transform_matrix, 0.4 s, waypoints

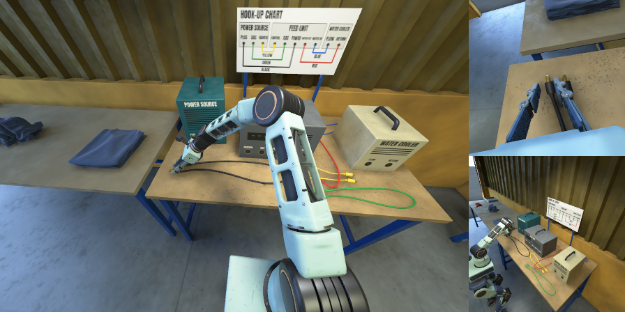R 472 484 48, -11 66 -74, 99 15 -1, 35. Base. Camera 0 143 663, 69 7 -72, 10 -100 0
matrix: -0.110 0.988 -0.109 0.472 0.731 0.155 0.665 0.484 0.673 -0.007 -0.739 0.048; gripper: 0.035
base: 0.000 0.000 0.000

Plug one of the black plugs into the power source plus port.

matrix: -0.110 0.988 -0.108 0.474 0.731 0.154 0.665 0.485 0.674 -0.005 -0.739 0.023
